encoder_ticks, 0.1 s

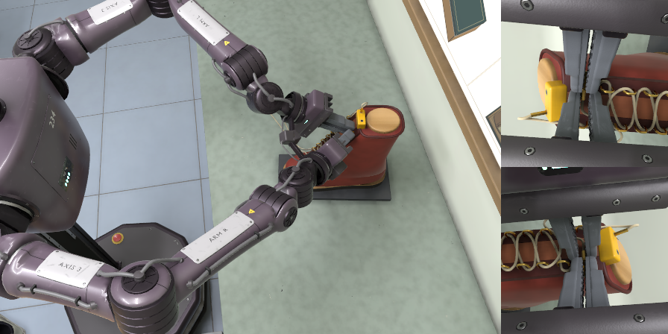R joints 97 22 -116 74 3 2 36, 728 68 254, 61 73 -31, 49 -4 87, 2. L joints 97 33 -101 89 -37 -38 36, 733 97 252, 87 -9 -48, -48 4 -87, 8. Torso joints 712. Base. Camera 565 -500 1103, -5 51 -86, 100 -3 -8
3153,2303,724,2888,2088,2071,2459,2,3153,2429,895,3058,1631,1619,2454,8,712,0,0,2048

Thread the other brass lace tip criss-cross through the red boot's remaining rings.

3152,2303,724,2888,2088,2071,2459,0,3156,2434,899,3069,1623,1614,2459,9,712,0,0,2048
